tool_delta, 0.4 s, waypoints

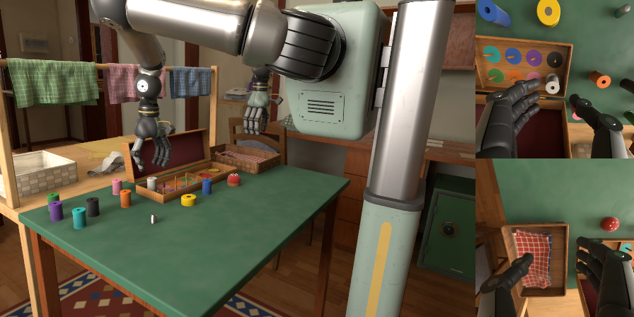R 88 218 1206, 0 100 -1, -52 -1 -85, 69, tips 0 -44 145, 23 43 146, 0 43 147, -23 43 146. L -255 288 931, 0 100 1, -59 1 -81, 47, tips 0 33 145, 23 -32 147, 0 -32 147, -23 -32 147. Base. Camera 389, 1 27 96, 100 -4 0

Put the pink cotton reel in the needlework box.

R500500500500500500501t500500500i500500500m500500500r500500500 L502506499500500504501t500501500i500500500m500500500r500500500 B500500500
